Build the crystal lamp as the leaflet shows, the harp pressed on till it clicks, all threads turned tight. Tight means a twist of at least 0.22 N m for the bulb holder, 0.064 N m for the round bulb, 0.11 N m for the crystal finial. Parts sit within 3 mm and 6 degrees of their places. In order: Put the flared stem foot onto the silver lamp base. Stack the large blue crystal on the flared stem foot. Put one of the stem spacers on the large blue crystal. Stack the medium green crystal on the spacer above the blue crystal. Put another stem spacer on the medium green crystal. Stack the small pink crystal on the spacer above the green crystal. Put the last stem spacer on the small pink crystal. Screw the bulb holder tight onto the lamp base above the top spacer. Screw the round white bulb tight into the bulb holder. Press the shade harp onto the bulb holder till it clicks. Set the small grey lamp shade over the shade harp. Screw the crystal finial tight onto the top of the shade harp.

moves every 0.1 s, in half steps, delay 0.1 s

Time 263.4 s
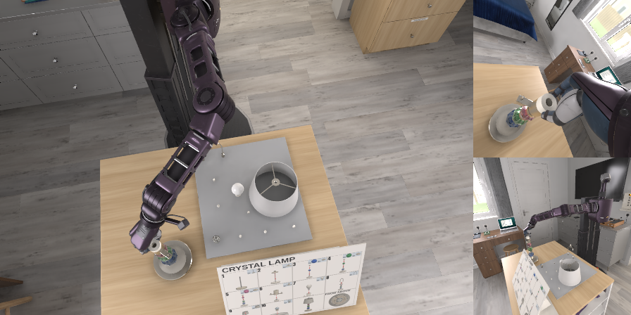C565 R435742300501600500433501426014t511520604i512556605m506538553r491536547l482535543e481683375

R506498498498514501500
R506500498498514501500
R504500498500516500500
R504500498500516500500
R504500498500514500500
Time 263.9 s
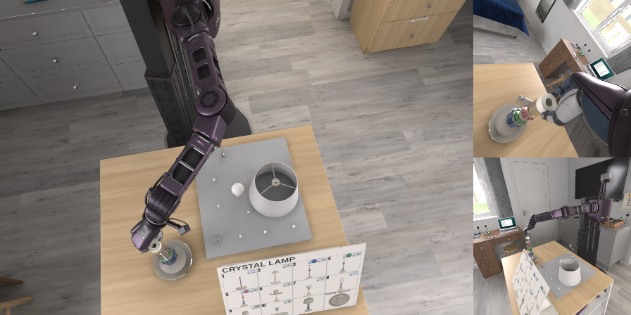C565 R435742300500600501424501435014t511520604i512556605m506538553r491536547l482535543e482686375

R504500498498514501500
R501500497499514503500
R499500498499514503500
R499500498500510500500
R499500498500506500500t513534484i506472487
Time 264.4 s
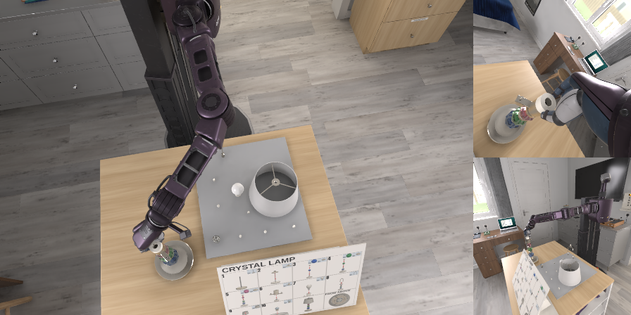C565 R436742300500600500417500444014t512520604i512555605m506538553r491536547l482535543e481689375

R500500500500498500500
hold
hold
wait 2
R501500502500500500500
hold
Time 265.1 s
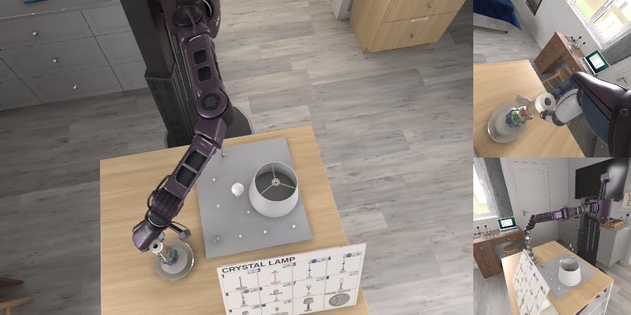C565 R436742300501600501418501442014t513520604i513555605m506538553r491536547l482535543e481689375

hold
Rt510534485i506473488
Rt510533486i505474489
Rt505517496i502487496
R499500498499502503500t500499500i500501500
Rt500498500i500502500
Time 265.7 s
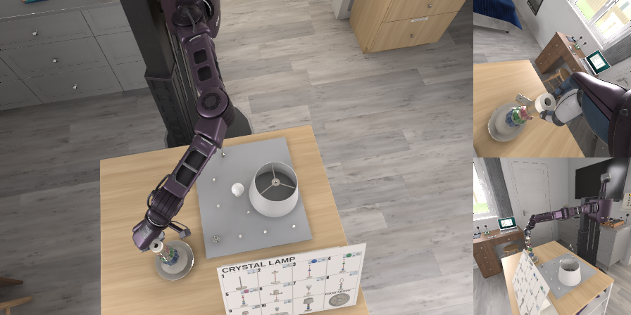C565 R436742300501600501419502442015t513518605i513555605m506538553r491536547l482535543e482688375

Rt502497499i500505500
R500498500t502492499i500512500m500499503r500500501l500499502
R500498500498500501500m500499506r501497503
Rt502495500i500507500m500499506r500498505l501498505
R502498504t500500501m499500505r500499503l500499502
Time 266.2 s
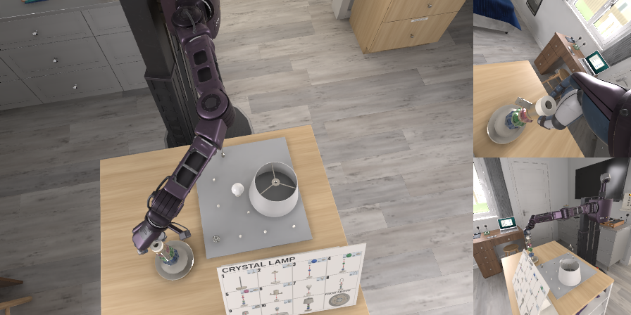C565 R436742299500600501419501442029t513510604i512565605m506537556r491535548l481535544e482689375

Rt499502500m499500504r500500502l501498503
Rt499503500r500500502l501499502
R502498504m500500502
R504498505r500500502
R508498503r500500502l500500501
Rl500500501
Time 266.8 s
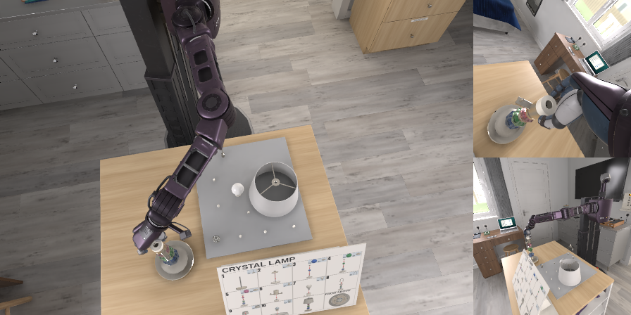C565 R436742299500600500418500442028t513511604i512567605m505536562r492533554l483532549e482689375

R503498503500492500500t500501500i500499500l500500501
R502498504500460500500t501510499i501490499m500500499
R502498504500428500500t500501500i500499500m500501500
R502498504498414501500t500514498i501487498m500500499r500501499l500501499
R500498504498412501500t500499501i500503501m500500501r500500501l500500501e431428494
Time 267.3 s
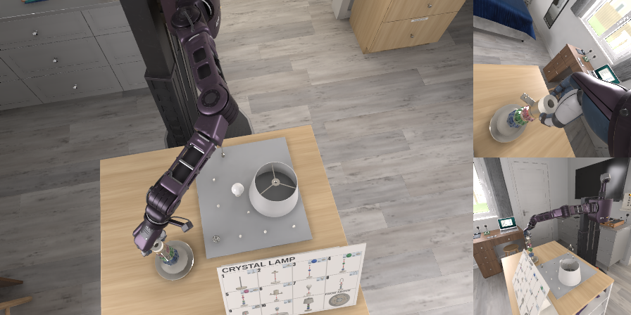C565 R437742299500600501437501423021t513516604i513562605m505537562r492533555l482532550e482683376

R499500503501408502500t500498501r500500501l500500501
R499500503501400502500r500500501l500500501
R501500502500396500500
R503500503499394498500
R504500505500418500500
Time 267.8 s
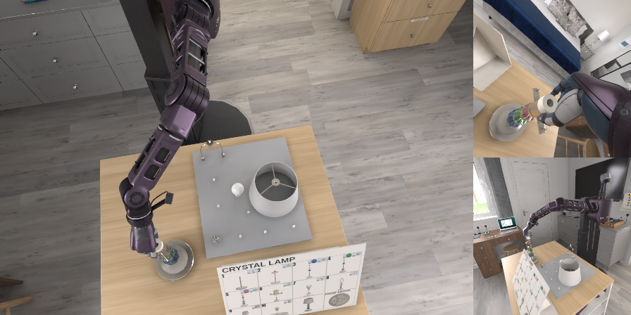C565 R437742299500600500516500401023t513515605i513564606m505537563r492534556l482533550e464673374

R505500507500458500500
Rt500512500i500488500
R504498505500498500500t500510499i500491499m500500499r500500499l500500499
Rt500505500i500495500r500500499l501500500
Rt501510498i501489497
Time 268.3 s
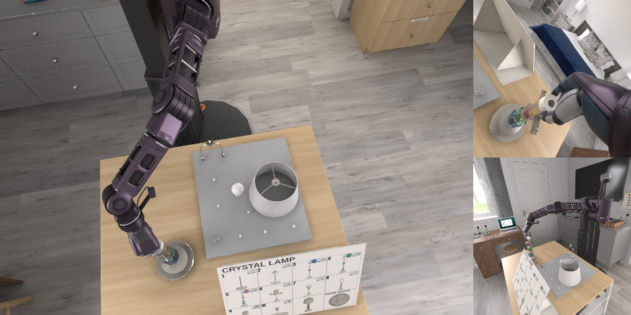C565 R437742299500600500551500414017t513519605i513560606m505537563r492534556l482533550e456680373

Rt502523493i503476492m500500498r500500498l500500498
Rt503534486i505466485m500500497l500500498
Rt503534485i506466484r500500497
Rt503534485m500500497l501500498
Rm500500497r500500498
Rr500500498l501500498
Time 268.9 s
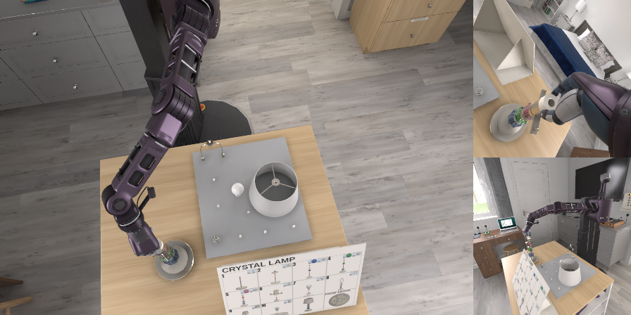C565 R437742299500600500551500414014t513521605i513558606m505537558r492534552l483533547e456680373

Rm500500497r500500498l500500498
R505498502
Rm500500498r500500498l500500498
hold
Rm500501498r500501498l500501499
hold
R503498503500502500500
R503498503500516500500
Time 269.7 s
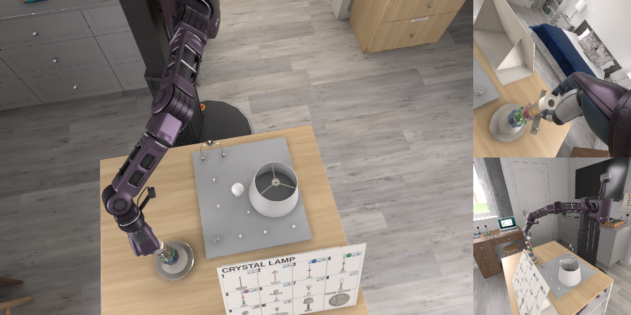C565 R437742299500600500551500414015t513521605i513558605m505538553r492534548l482534544e456680373

R503498503500530500500r499501499l500501499
R505498502498536501500
R505498502498538501500
R503498503500538500500
R503498503500538500500t509534485r500501500
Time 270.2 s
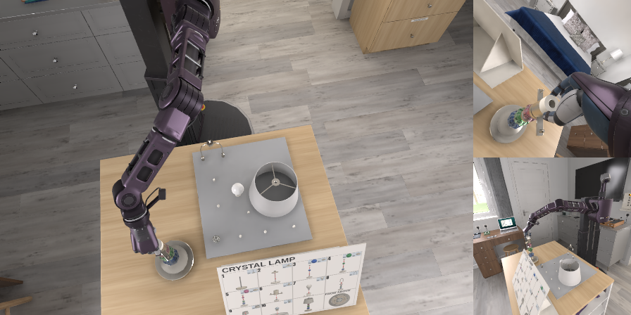C565 R438742299500600500529500404014t508520604i514557605m505538553r491535547l482535543e462675374

R501498502501538502500t512534486
R501498502501540502500e524490505
R501498502500540500500t516534485i503469485
R500498504500538500500
R500498504500528500500t519535485
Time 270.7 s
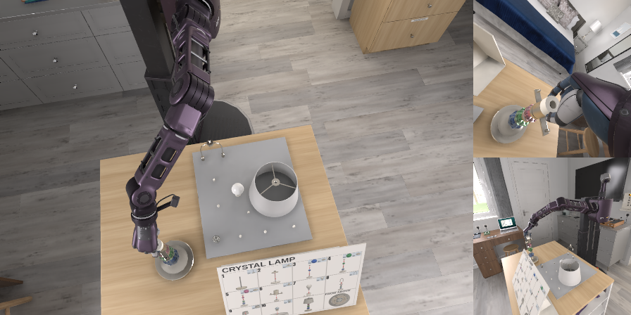C565 R438743299500600500492500400013t503521603i516556605m505538553r491536547l482535543e468671375

R500498504501520502500
R500498504500514500500t521535484i503469485
R500498504500514500500
R500498504500514500500
R502498504501514502500t520536484i504469486
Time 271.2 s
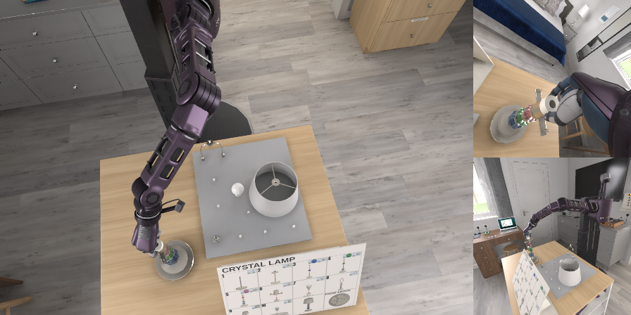C565 R438742299500600500476500403014t505521604i515556605m505538553r491536547l482535543e473672375

R502498504500514500500
R502498504500496500500
Rt519536483i505470486
hold
hold
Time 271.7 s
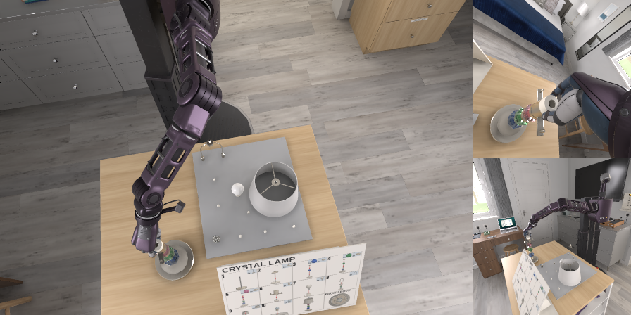C565 R438742299500600500476500403015t509520604i513557605m505538553r491536547l482535543e473673375

hold
Rt512525492i503479493
Rt503506499i501495499
Rt499498500i500501500
R502500504500500500500t500497500i500503500
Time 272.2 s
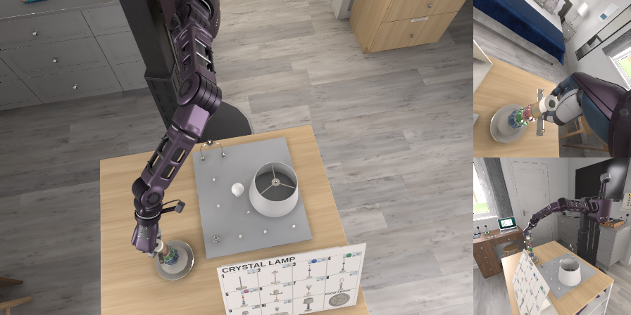C565 R438742299500600500476500403016t510519605i514558606m505538553r491536547l482535543e473673375

Rt501493500i499506500m500500501r500500501l500500501
Rt503489499i500512499m500499504
Rt502493500i499509500m500498506r500498505l500498504
Rt502497500i500504500m500499506r500499503l500499503
Rt501501500i500499500m500500505r500497504l501498503
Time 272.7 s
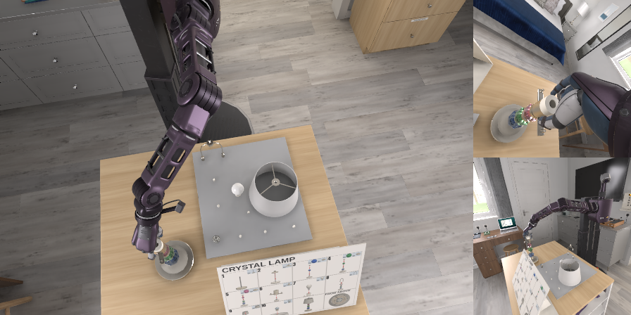C565 R438743299500600500476500403031t511509604i513569605m505536557r491535550l482534545e473673375

Rt501502500m500501504r500498503l501499503
Rr500499503
R499498503
Rl500500501
Rr500501501
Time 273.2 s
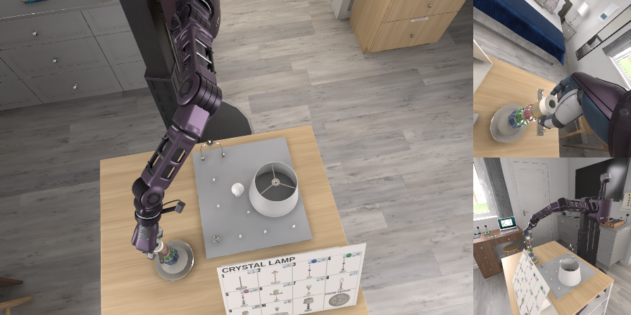C565 R438742299500600500476500403029t512511604i513568605m505537562r491533554l482532549e473673375

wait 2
R502472504t500492500i500508500
R506450509
R523448530498498501500i500507500
R543464552500496500500
R560490568500494500500e545438536
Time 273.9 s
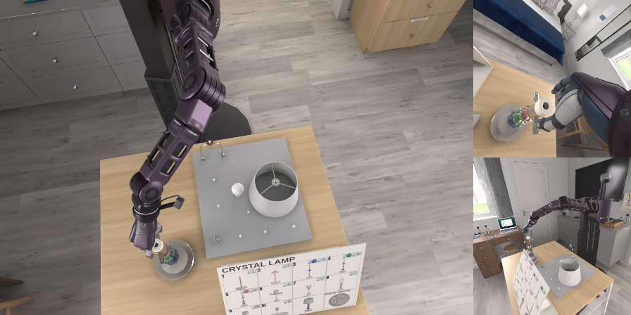C565 R439735301500600500476500403039t512504604i513575605m505537562r492534555l482532550e477668377

R568516576500492500500e538444536
R569536580500492500500
R566548579502492499500
R564556573503492501500
R561562570503494501500
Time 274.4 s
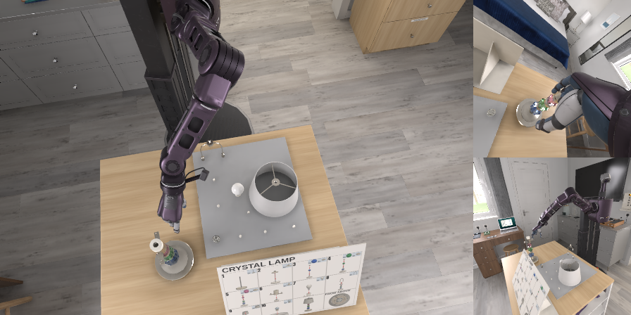C565 R456740319500600499482499402041t512503604i513576605m505537562r492534555l482532550e488656386

R559566567500494500500
R558568567500492500500
R557568565502492499500
R557570565502494499500
R554568564499494498500
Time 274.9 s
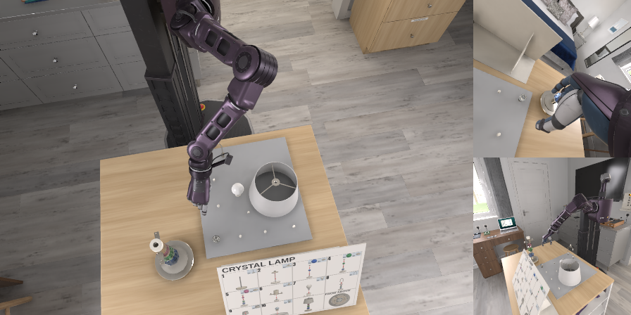C565 R471757336500600500489499401041t512503604i513576605m505537562r492534555l482532550e508668393

R554564564499494498500
R552558563500494500500
R547554558502494499500e541548542
R539548549502494499500e529540534
R534546540500496500500e524540531
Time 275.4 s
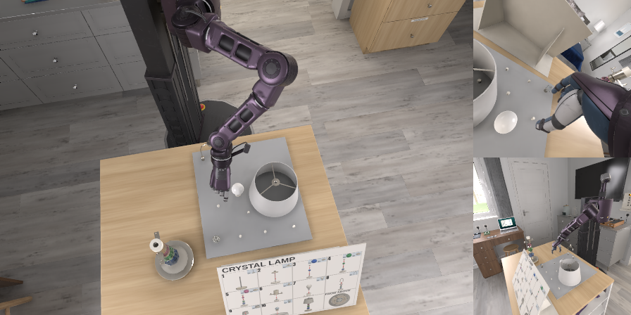C565 R485773352500600499494499400041t512503604i513576605m505537562r492534555l482532550e523684404

R526540533500496500500
R521534524
R512520513
hold
hold
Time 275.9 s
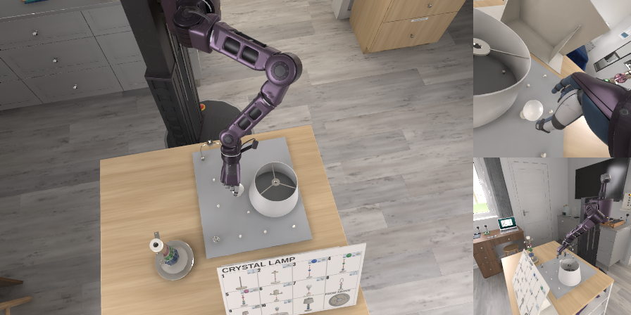C565 R491783359500600500497500400041t512503604i513576605m505537562r492534555l482532550e527693411

hold
hold
hold
R500498500
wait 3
R502522504t500503500i500497500
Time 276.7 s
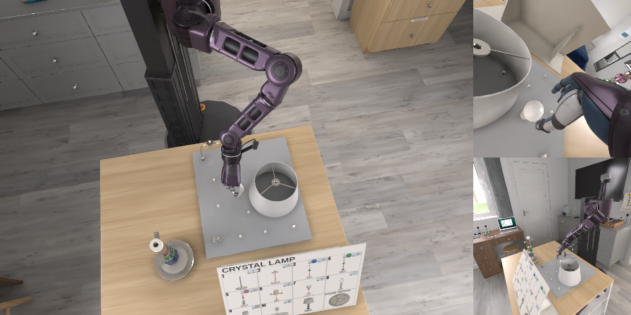C565 R492783359500600500497500400041t512503604i513576605m505537562r492534555l482532550e527693410

R504542505t500508500i500492500m500500499r500500499l500501499
R503548503500498500500t500503500i500498500m500499500r500500501l500501500
R503542503t500507500i500494500m500500499r500500499e500554515
R501532502t500498500i500502500m500500501r500500501e501548519
R499524503t500504500i500495500e500538515
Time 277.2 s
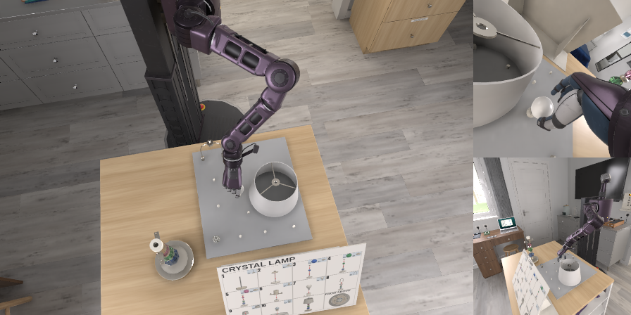C565 R492792359500600500498500400033t512508604i513571605m505536562r492534555l482533549e527702412

R499512503t500504500i500495500e500524511
R499504503500502500500t500504500i500495500e502514510
Rt500504500i500495500e502510510
R501498502500500500500t500501500i500498500
Rt500506499i500494499m500500499r500500499
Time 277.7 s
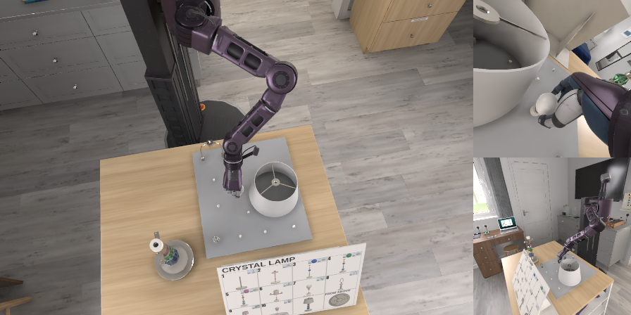C565 R492796360500600500497500400027t512512605i513566606m505537563r492534556l482533550e528708416

Rt501511499i501490499m500500497r500500497l501500498
Rt501512498i501488498
Rt501513498i501487498m500500497
R498494501t501513498m500500497r500500498l500500498
R498472501r500500498
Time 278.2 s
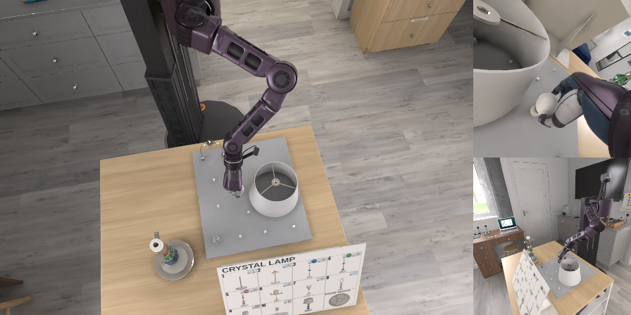C565 R493796360500600500497500400025t513513604i513564605m505537560r492534553l482533548e528709416

R497446499m500500497r500500498l500500498
R489426489499498498500
R476416477m500500497r500500498l500501498
R461414462500498500500
R452416450
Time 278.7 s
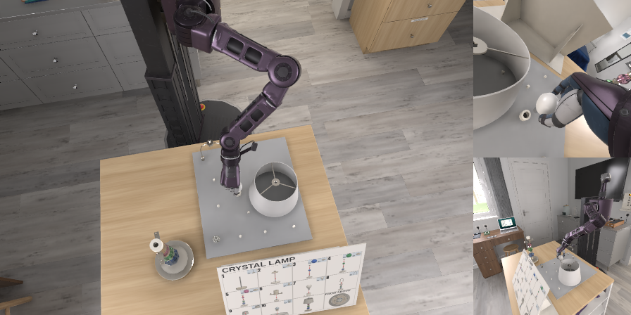C565 R490782357501600500498500400025t513513604i512564605m505537556r492534550l482534545e528698413

R447420444500498500500t500513498i502487498m500501498r500501498l500501498
R446422442e454434441
R444422441500498500500e449436443
R443422443500498500500e445444449
R442422442498498501500e449450458
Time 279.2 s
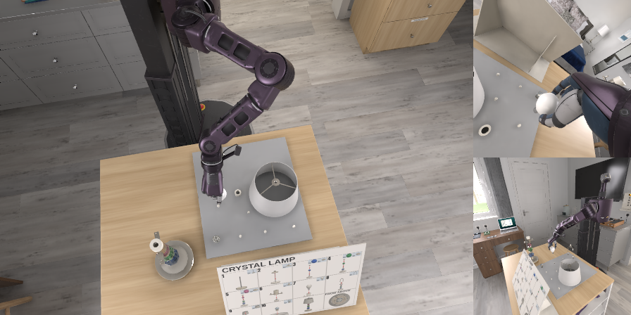C565 R477761342500600500500500400025t512513604i513564605m505538553r492534548l482535543e518681399

R442424442498498501500r500501499
R442424442
R442426442500498500500
R441430440
R440434438498498501500
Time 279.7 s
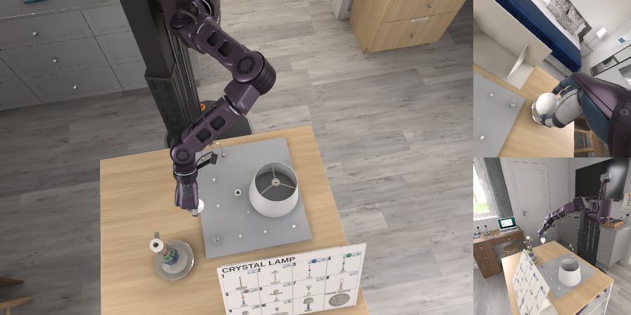C565 R462742326500600500502500400025t512513604i513564605m505538553r492535547l482535543e504670389

R440440436498496501500
R440446438
R444456441
R450464445
R457474453497498499500
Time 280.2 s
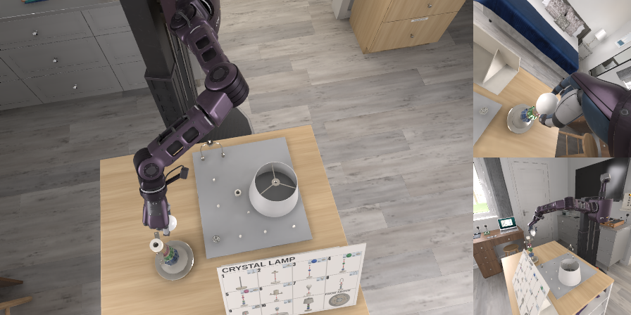C565 R446727310500600501504501400025t512513604i513564605m505538553r492535547l482535543e488670380

R465482460
R473496472t502513498r500501500
R482506482498500501500
R492506490
hold
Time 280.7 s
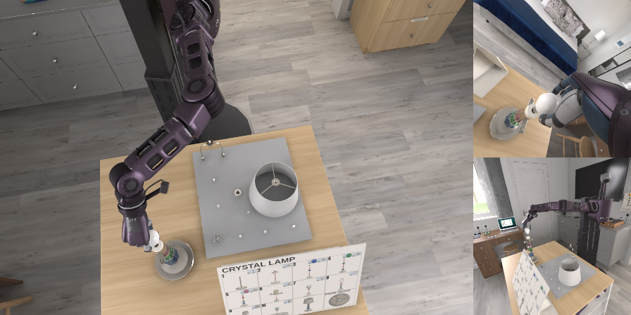C565 R437724300500600501505500400025t512513604i513564605m505538553r492536547l482535543e475675375

hold
hold
hold
hold
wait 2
R503502503
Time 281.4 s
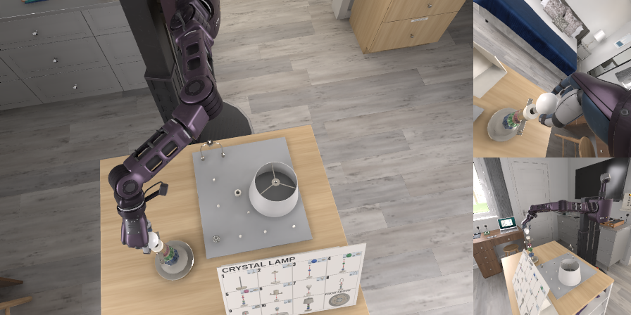C565 R437724299500600500505500400025t513513604i513564605m505538553r492536547l482535543e474675375

R504506505
R504508505
R503510503
R501510502
R499510503
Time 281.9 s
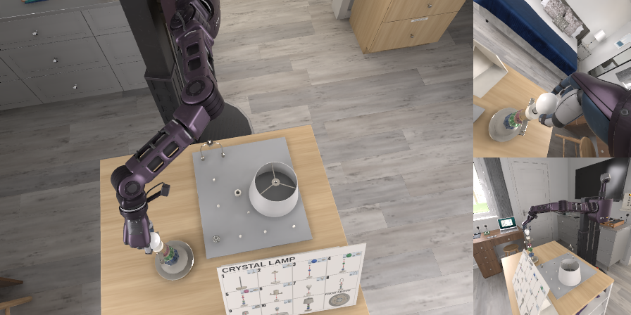C565 R438727299500600500505500400025t513513604i513564605m505538553r492536547l482535543e475676375

R502510504
R502510504
R502508504
hold
hold
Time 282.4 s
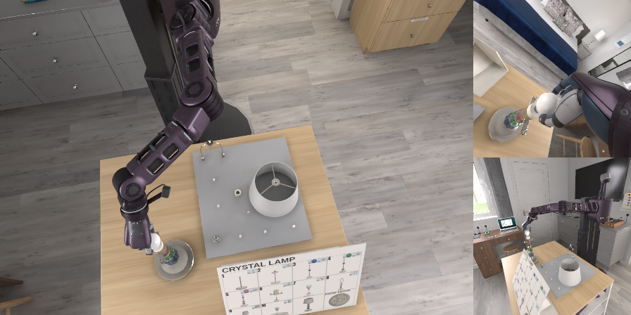C565 R437729299500600500505500400025t512514604i513564605m505538553r492536547l482535543e474676375

hold
R503500503500538500500
R503500503500576500500
R503500503500592500500
R503500503500594500500
R502500504500594500500
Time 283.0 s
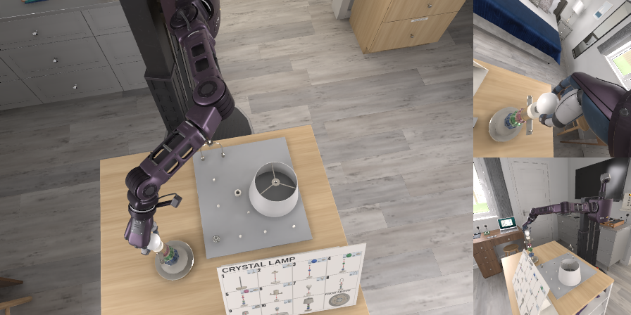C565 R437729299500600500471500404025t512514604i513565605m505538553r492536547l482535543e482679376

R502500504501588502500t502509499i500490498
R502500504501560502500t501503500i500497500
Rt500499500i500501500
R501500502500504500500t500497500i501503500
R501500502t500496500i501504500
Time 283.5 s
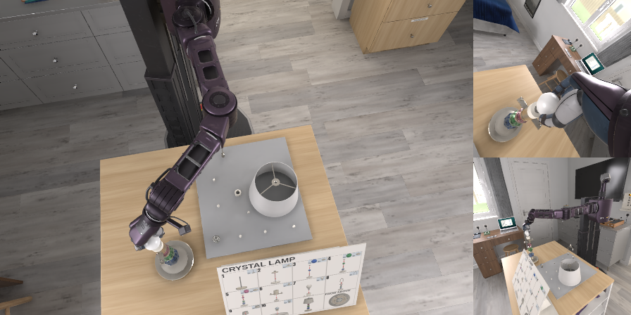C565 R437729299500600500418500443026t512513604i512566606m505538553r492536547l482535543e484688376

hold
Ri500502500m500499503r500499502l500499502
Rm500500505r500499503l500499503
Rm500500505r500497504l501498505
R500498504m500500505r500499505l500500503
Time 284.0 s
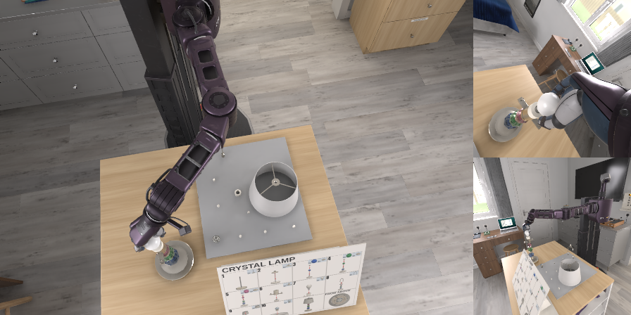C565 R438730299500600500418500443031t512509604i513570605m505537555r492535549l482534544e484688376

Rm500499504l500500503
R500498504m500499504r500500503l500500501
Rl500500501
Rr500500502l501499502
hold
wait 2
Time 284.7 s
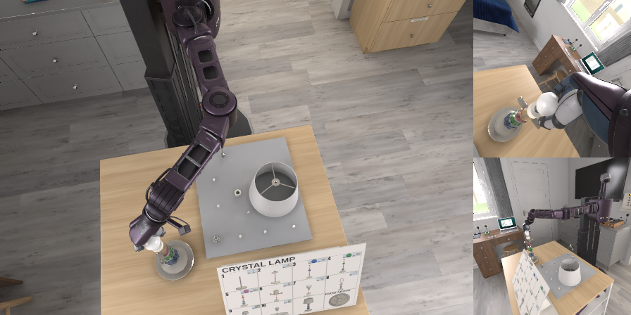C565 R437730300500600500418500443031t512509604i513570605m505536562r492534555l482533550e484688376

R501498502500478500500e500482500
R501498502499438498500
R502496504499410498500
R500496504498398501500
R497498503499394503500
